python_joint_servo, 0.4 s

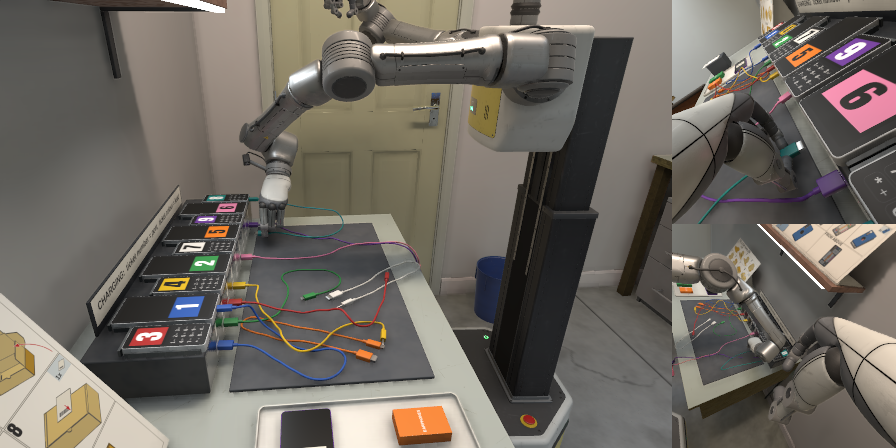R joints 81 68 -27 102 -72 93 -160, 478 -171 519, -13 12 -98, 72 69 0, 12, tips 16 31 122, 18 71 124, 7 47 80, -11 44 71. L joints 91 22 -117 60 -93 86 -28, 676 162 25, 11 9 -99, 7 -99 -8, 2, tips 18 -38 121, 20 -64 123, 7 -49 68, -11 -47 60. Torso joints 769. Base. Camera 516 1117 487, -1 -91 -41, -100 1 0
right.servo_j([1.410, 1.188, -0.478, 1.777, -1.255, 1.624, -2.792])
right.gripper.move(0.012)
right.move_thumb(0.016, 0.031, 0.122)
right.move_index(0.018, 0.071, 0.124)
right.move_middle(0.007, 0.047, 0.080)
right.move_ring(-0.011, 0.044, 0.071)
left.servo_j([1.589, 0.387, -2.035, 1.039, -1.617, 1.506, -0.489])
left.gripper.move(0.002)
left.move_thumb(0.018, -0.038, 0.121)
left.move_index(0.020, -0.064, 0.123)
left.move_middle(0.007, -0.049, 0.068)
left.move_ring(-0.011, -0.047, 0.060)
torso.move(0.769)
base.move(0.000, 0.000, 0.000)

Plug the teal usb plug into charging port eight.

right.move_thumb(0.017, 0.030, 0.122)
left.servo_j([1.586, 0.385, -2.035, 1.021, -1.617, 1.504, -0.502])
left.gripper.move(0.000)
left.move_thumb(0.021, -0.060, 0.112)
left.move_index(0.023, -0.042, 0.111)
left.move_middle(0.007, -0.048, 0.068)
left.move_ring(-0.011, -0.046, 0.060)
